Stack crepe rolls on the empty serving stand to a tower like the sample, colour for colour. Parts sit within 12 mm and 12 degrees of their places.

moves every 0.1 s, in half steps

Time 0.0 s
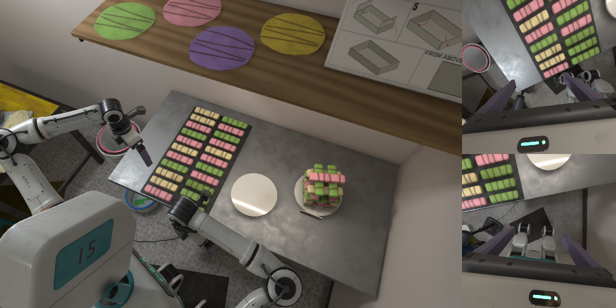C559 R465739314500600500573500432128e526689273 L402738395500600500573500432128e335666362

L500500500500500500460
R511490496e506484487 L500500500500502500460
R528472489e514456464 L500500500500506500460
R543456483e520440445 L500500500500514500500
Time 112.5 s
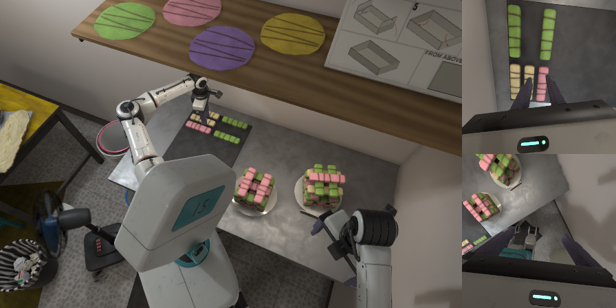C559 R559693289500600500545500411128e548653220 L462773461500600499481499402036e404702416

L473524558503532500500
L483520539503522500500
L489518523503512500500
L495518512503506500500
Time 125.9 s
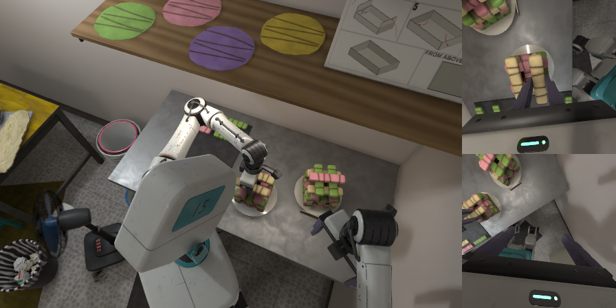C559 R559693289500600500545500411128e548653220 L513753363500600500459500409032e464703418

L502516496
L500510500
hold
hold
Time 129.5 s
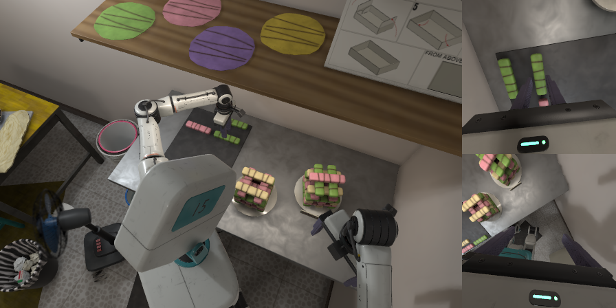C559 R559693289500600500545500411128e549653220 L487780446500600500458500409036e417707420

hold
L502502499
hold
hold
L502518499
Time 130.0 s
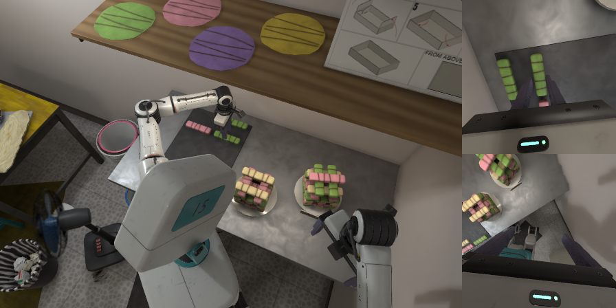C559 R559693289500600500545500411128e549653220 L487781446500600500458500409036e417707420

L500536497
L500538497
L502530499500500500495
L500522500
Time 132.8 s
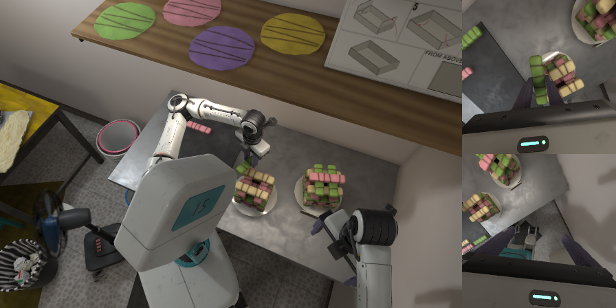C559 R559693289500600500545500411128e549653220 L513748389500600501567501426032e449702422

L540502412497446500500e571476483
L535502424497454500500e558476484
L527502439499464498500
L520506456499476498500
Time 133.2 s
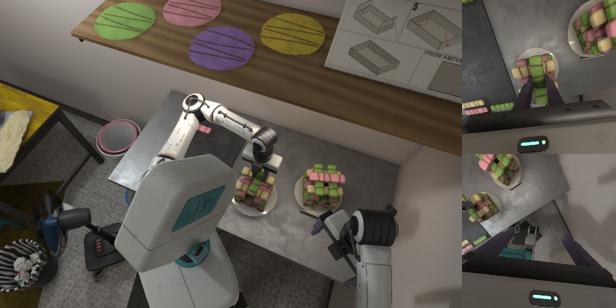C559 R559693289500600500545500411128e549653220 L521749373500600501588500453032e464698418

L513510470499486498500
L507514486
L500516497
L498510501
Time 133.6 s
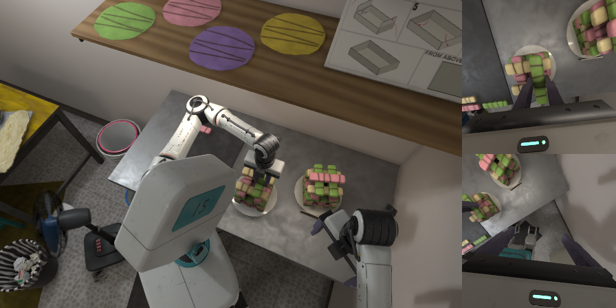C559 R559693289500600500545500411128e549653220 L522752369500600500591500459032e467699417

hold
hold
L501510502
L501522502
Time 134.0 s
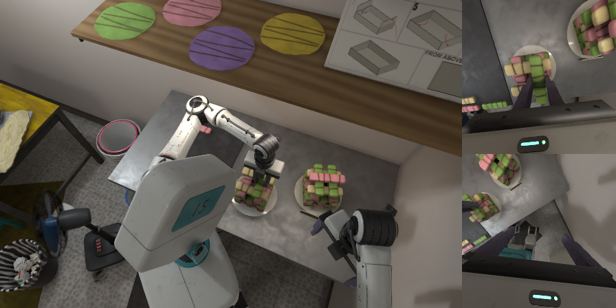C559 R559693289500600500545500411128e549653220 L522754369500600500591500459032e467700417

L501518502500498500500
L500508500500498500505
L500504500
hold
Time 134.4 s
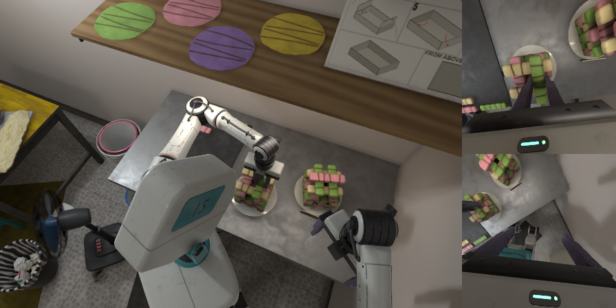C559 R559693289500600500545500411128e549653220 L523756369500600500591500460033e466701417

hold
L500494500
L500474500
L498454504500502500500
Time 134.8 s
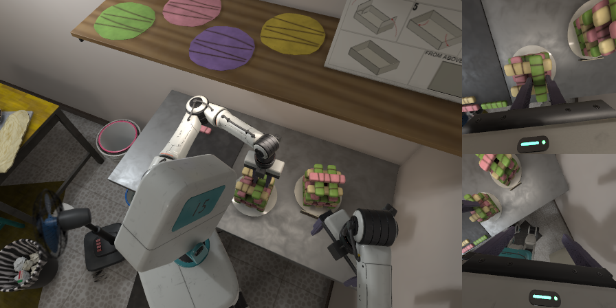C559 R559693289500600500545500411128e549653220 L522752369500600500591500459037e467700417

L492450533500504500500
L483460568500508500500
L477476589500518500500
L474488597501528502500
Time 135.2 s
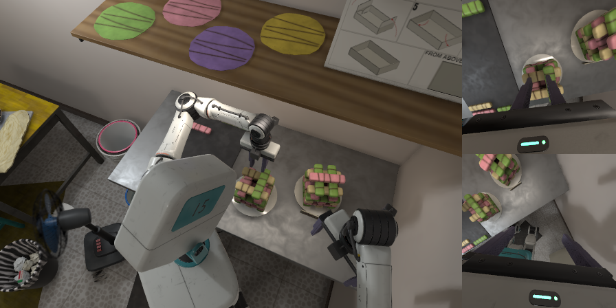C559 R559693289500600500545500411128e549653220 L518744384501600500587499450037e458698420

L473496600501536502500
L475500602500544500500
L475506602500548500500e443504508
L473510600503548500500e446502505
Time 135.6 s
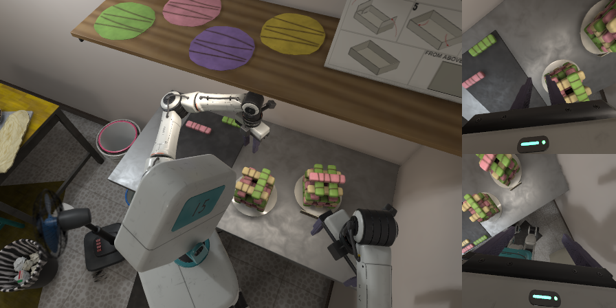C559 R559693289500600500545500411128e549653220 L513745407500600499566499425037e444700423

L475520596503548500500e454506503
L477530595503548500500
L477542592500550500500
L477550589500550500500
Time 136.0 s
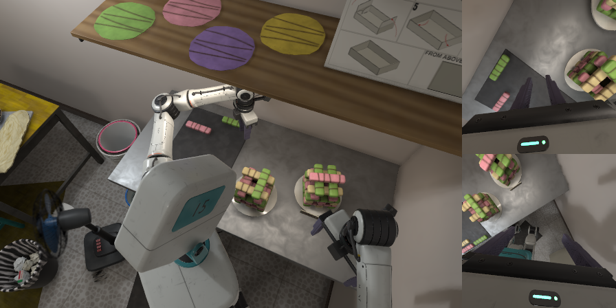C559 R559693289500600500545500411128e548653220 L507752428500600499534499406037e435702423

L479552588503548500500
L479552585503548500500
L479554585502548499500
L480554587502548499500
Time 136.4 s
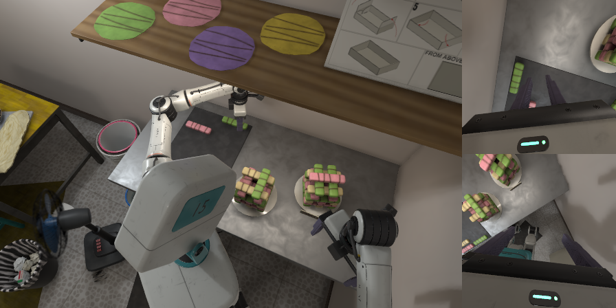C559 R559693289500600500545500411128e548653220 L502764447500600499498499400037e432705423

L479552585502548499500
L480550581502548499500
L486544568502542499500e513502499
L489538555503532500500
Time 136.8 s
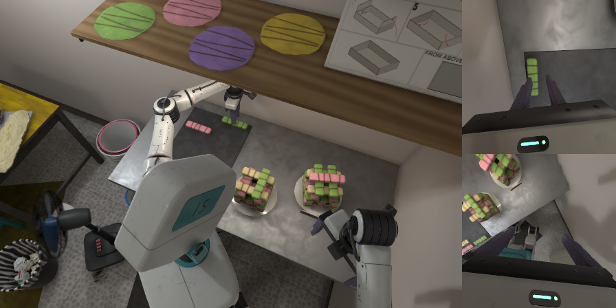C559 R559693289500600500545500411128e548653220 L497775463500600499466499406037e434707423

L493528538504522499500
L496524522502512499500
L499520511502506499500
L503516503
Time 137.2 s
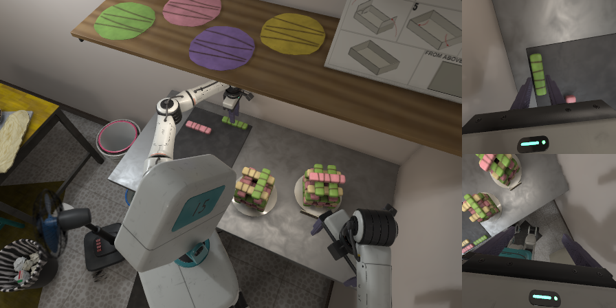C559 R559693289500600500545500411128e549653220 L497779468500600500458500409037e436708423

L500510500
hold
hold
hold
L500518500
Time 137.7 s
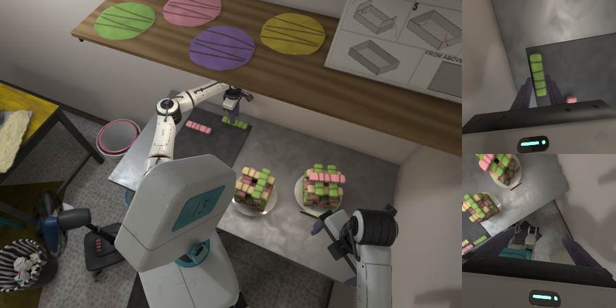C559 R559693289500600500545500411128e549653220 L497781468500600500458500409037e436709423

L500536500
L500538500
L501530502500498500495
L500522500
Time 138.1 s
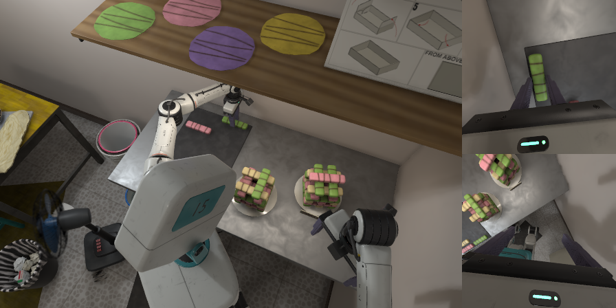C559 R559693289500600500545500411128e548653220 L497788468500600500459500409037e437711423

L500516500500500500500
L500508500
hold
hold
hold
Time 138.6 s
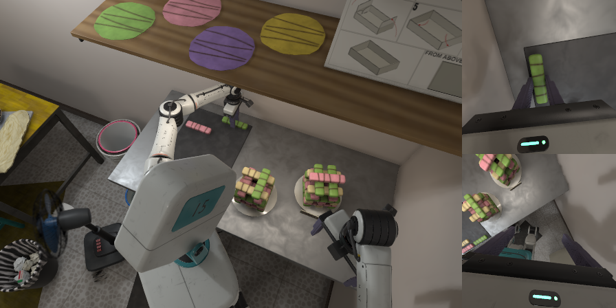C559 R559693289500600500545500411128e548653220 L497790468500600500459500409032e438712423

hold
hold
L500476500
L500448497
L503432476500496500500
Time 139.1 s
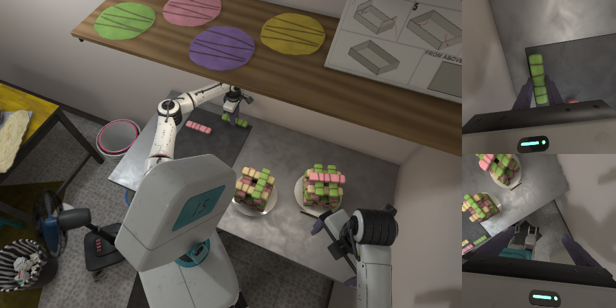C559 R559693289500600500545500411128e548653220 L497783467500600500459500409032e437710423

L508430451500490500500
L510434433500482500500
L511440424498474501500
L512444420498464501500
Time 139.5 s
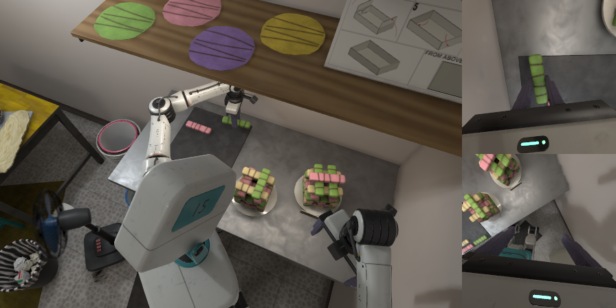C559 R559693289500600500545500411128e549653220 L499769452500600501474501403032e430706423

L513446417497456500500
L511450416497452500500
L511448416498452501500e498484501
L513448414498452501500e507484502
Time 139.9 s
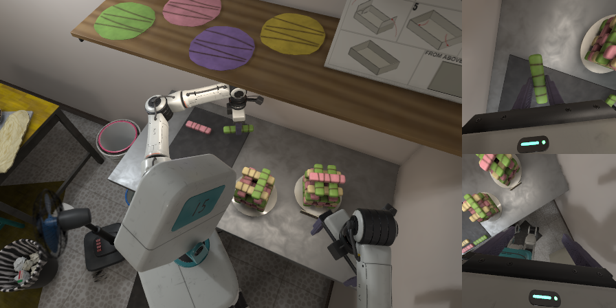C559 R559693289500600500545500411128e549653220 L502757434500600501510501400032e428704423

L513450414497452500500e514488501
L513454414497452500500e518490500
L514458413497452500500e525490502
L515466407498452501500e531492502
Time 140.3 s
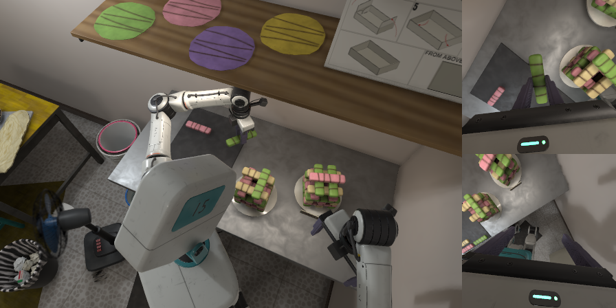C559 R559693289500600500545500411128e549653220 L504748415500600501545500411032e432701423

L515478405498452501500e535488501
L515490402497452500500
L515498402497452500500
L516500403497452500500
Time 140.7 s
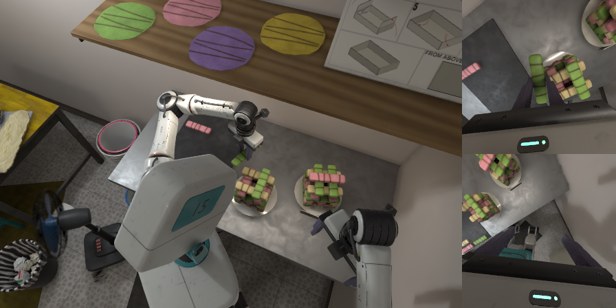C559 R559693289500600500545500411128e548653220 L508746394500600500574500433032e440699423

L515502407497452500500
L511504419500460500500
L509506431500468500500
L508506451497478500500
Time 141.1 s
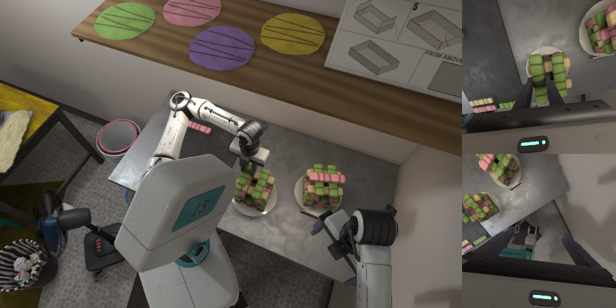C559 R559693289500600500545500411128e548653220 L510747377500600501590500456032e452698422

L505508469497488500500
L502514485
L500518494500498500500
L500512500
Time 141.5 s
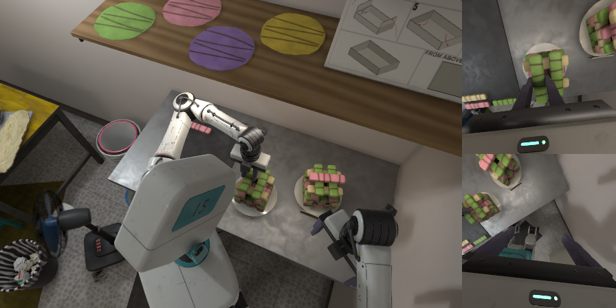C559 R559693289500600500545500411128e549653220 L511750374500600500591500460032e455699421

hold
hold
hold
L499518498
L499532498
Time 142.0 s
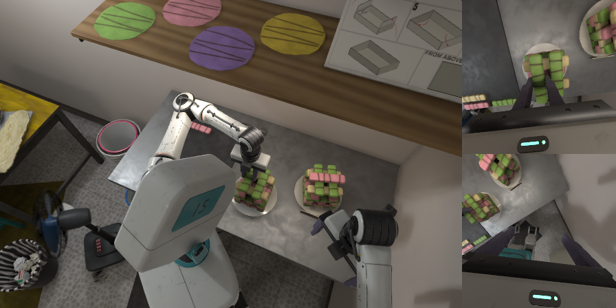C559 R559693289500600500545500411128e549653220 L511751374500600500591500460032e455700421

L499528498
L500514500500500500504
L500506500
hold
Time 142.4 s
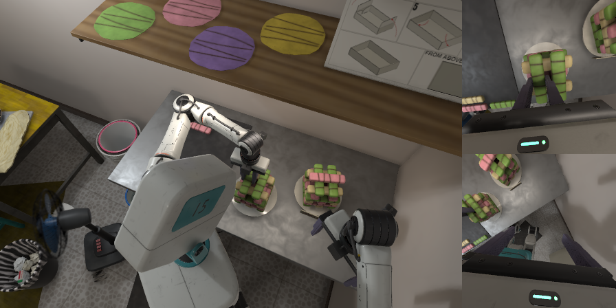C559 R559693289500600500545500411128e549653220 L511756374500600500591500460036e454702421

hold
L500496500
L500474500
L495452504
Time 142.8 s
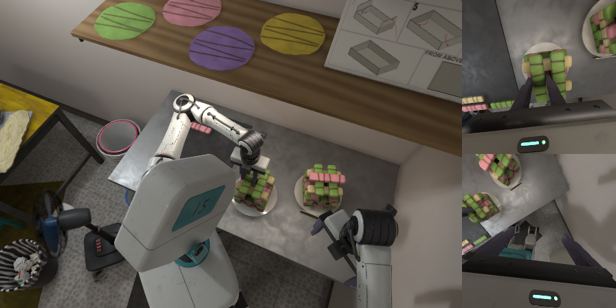C559 R559693289500600500545500411128e549653220 L511753374500600500591500460036e454701421

L480450528500504500500
L461460558500510500500e434484510
L449476579500518500500e409494511
L443490587500526500500e399506506
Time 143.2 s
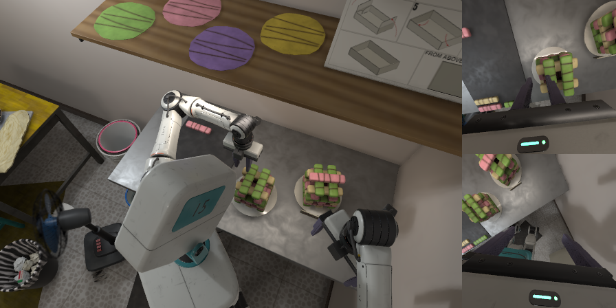C559 R559693289500600500545500411128e548653220 L503745385500600500588500452036e442698423

L440498590500536500500
L440506590501544502500
L442516588501548502500
L445524586501550502500
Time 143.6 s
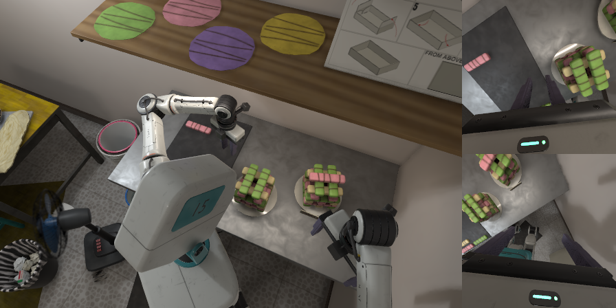C559 R559693289500600500545500411128e549653220 L490746404500600499569499428036e420701421

L446532584500548500500
L445540583500548500500
L446546581503550500500
L448546580503550500500
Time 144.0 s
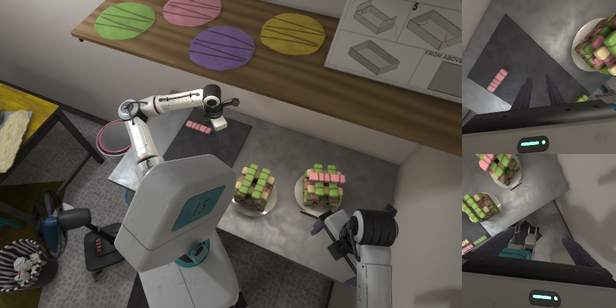C559 R559693289500600500545500411128e549653220 L478754423500600499538499408036e404702416

L448546580503548500500
L446546581502548499500
L446546581502548499500
L448546580503548500500e482502492
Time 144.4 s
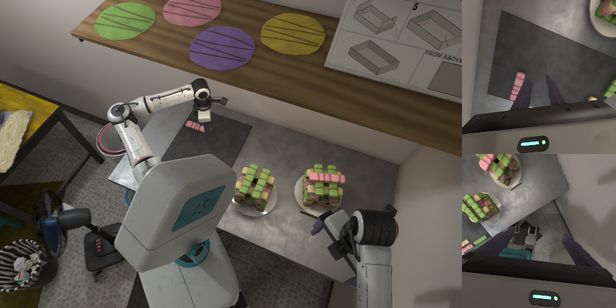C559 R559693289500600500545500411128e549653220 L466765441500600499503499400036e396700411

L451544578503550500500e492506497
L453542573502548499500
L459538562503540500500
L468532549501532502500
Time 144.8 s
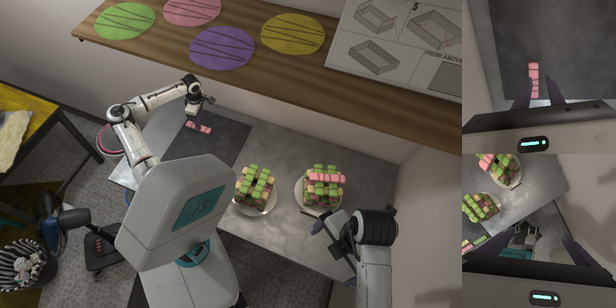C559 R559693289500600500545500411128e549653220 L455774457500600499469500405036e395701411

L481526536501522502500
L489522523502514499500
L492520509
L498518501
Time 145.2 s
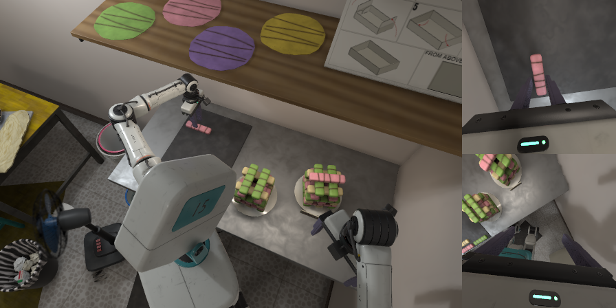C559 R559693289500600500545500411128e549653220 L451779462500600499458500409036e397701412

L500510500
hold
L500500500
hold
L500502500
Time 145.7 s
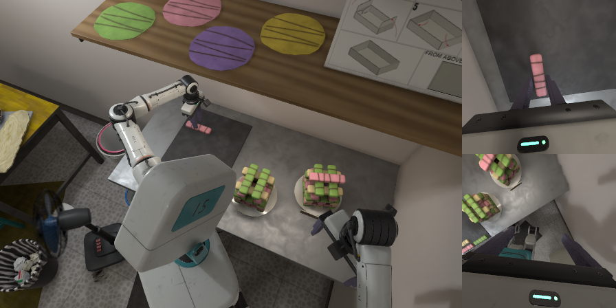C559 R559693289500600500545500411128e549653220 L451781462500600500458500409036e397701412

L500518500
L500534500
L500536500
L501530502500500500495
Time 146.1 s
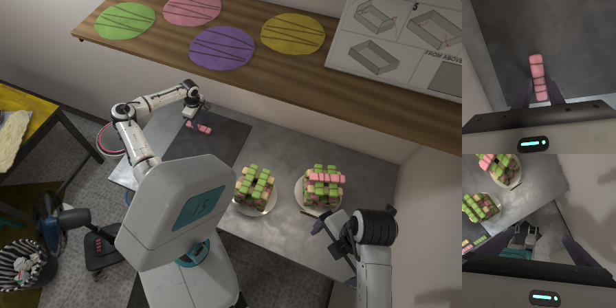C559 R559693289500600500545500411128e549653220 L451787462500600500458500409036e398702412

L502522499
L502516499
L500508500
hold
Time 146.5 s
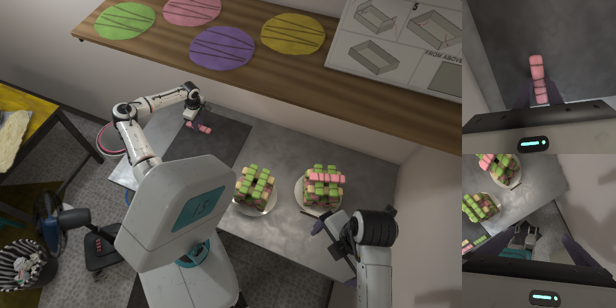C559 R559693289500600500545500411128e549653220 L452790462500600500458500409032e399702413

hold
hold
hold
L500476500
L502450496
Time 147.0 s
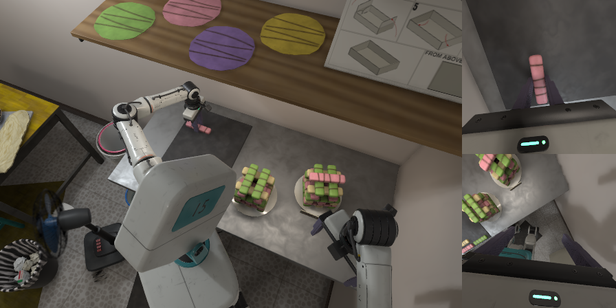C559 R559693289500600500545500411128e549653220 L451790462500600500458500409031e398702413

L516434478
L531430457
L544436441
L549444431
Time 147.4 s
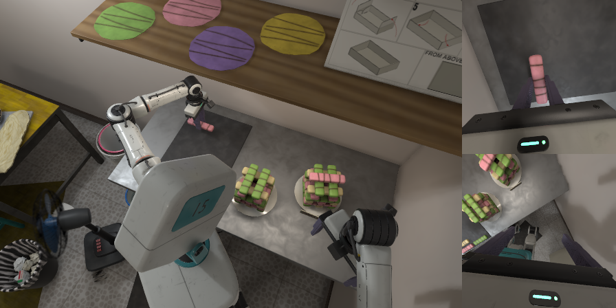C559 R559693289500600500545500411128e548653220 L456775456500600500458500409031e396701411

L550450427
L553452427
L555454426
L553454424498498501500
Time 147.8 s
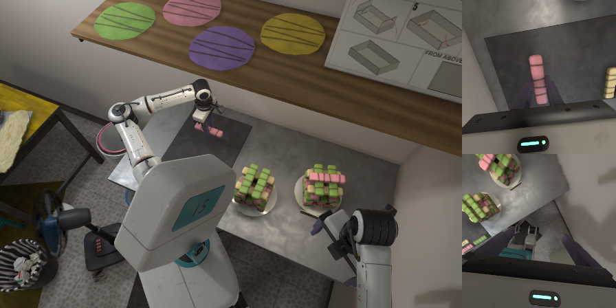C559 R559693289500600500545500411128e549653220 L469763438500600500458500409031e398701413

L553452424
L555452426
L552454426
L552454426
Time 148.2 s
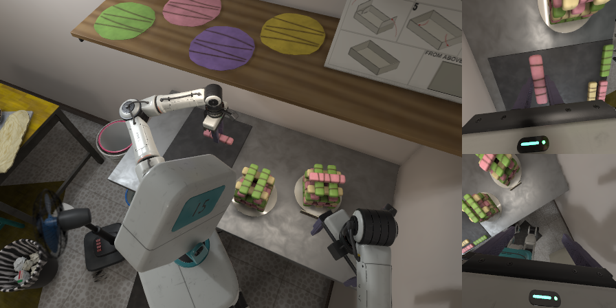C559 R559693289500600500545500411128e548653220 L481752421500600501459500409031e408702417

Re500500500 L555458423e567494521
L556464422
L556472422
L558484417
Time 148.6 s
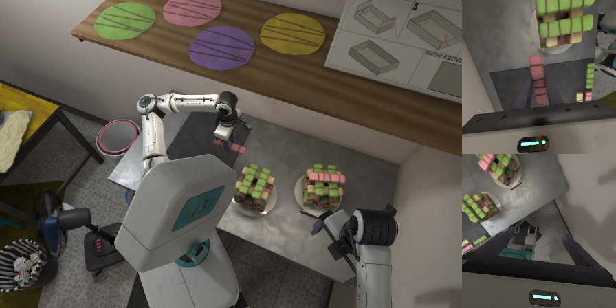C559 R559693289500600500545500411128e548653220 L492745406500600501459500409031e425700422

L559492416
L561498418e589488502
L559500419
L556500422
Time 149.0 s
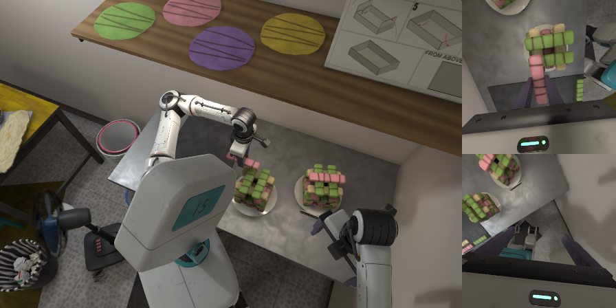C559 R559693289500600500545500411128e549653220 L507743385499600501459500409031e446698423

L549502431
L539504445e561486484
L527508461e535478488
L519508476e520488493
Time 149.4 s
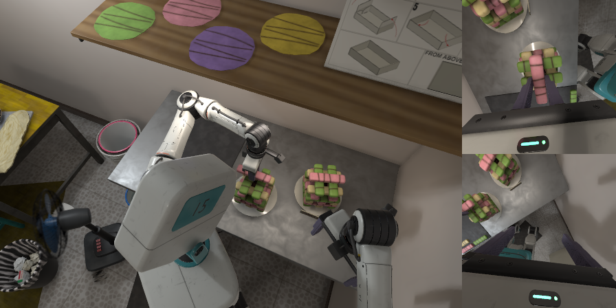C559 R559693289500600500545500411128e549653220 L516744373499600500459500409031e460695419

L508512488e510502496
L502516496e498506501
L500512500e494502502
Le496498501
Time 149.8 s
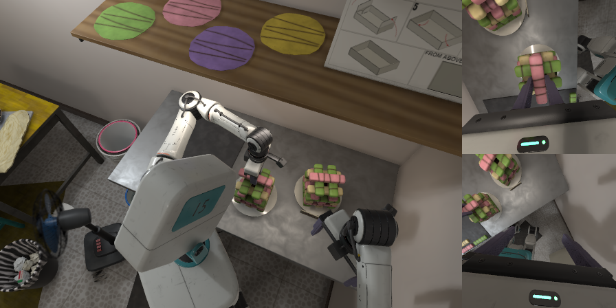C559 R559693289500600500545500411128e548653220 L517747371500600500459500409031e461695419

hold
hold
L500510500
L500520500
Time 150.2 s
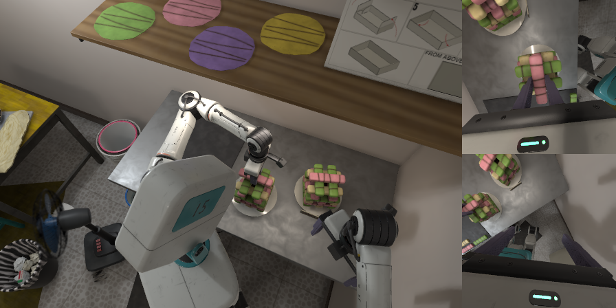C559 R559693289500600500545500411128e548654220 L517748371500600500459500409031e461695419

L498518501
L498510501500498500505
hold
hold
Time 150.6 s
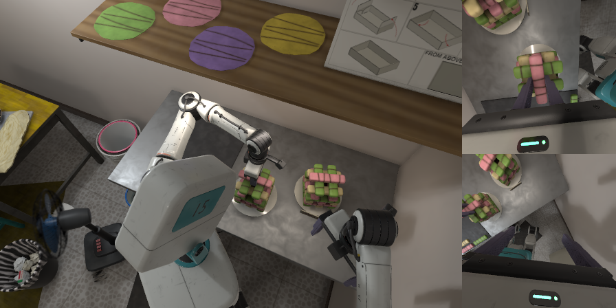C559 R559693289500600500545500411128e548654220 L517751371500600500460500408031e460697419

hold
hold
hold
L500496500
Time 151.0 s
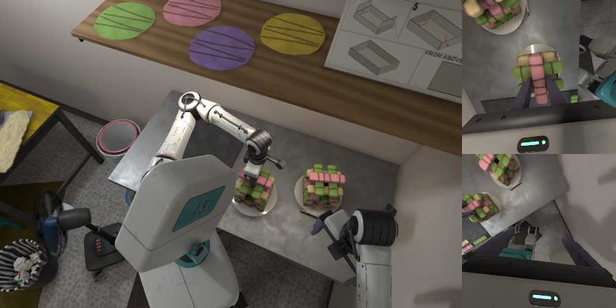C559 R559693289500600500545500411128e548654220 L517751371500600500460500408036e460697419

L500476500
L497454503500500500540
L485448519500500500540
L469456540500500500523
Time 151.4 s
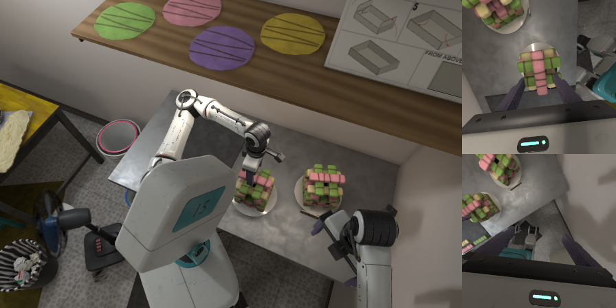C559 R559693289500600500545500411128e548654220 L514741374500600500460500408080e459694419

L458470555
L452482561
L452490561
L451492559
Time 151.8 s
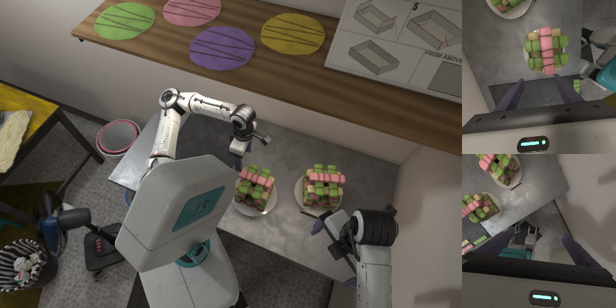C559 R559693289500600500545500411128e548654220 L504738387500600500460500408080e444695422

L449494560
L452494561
L455494558
L460494551e445504495
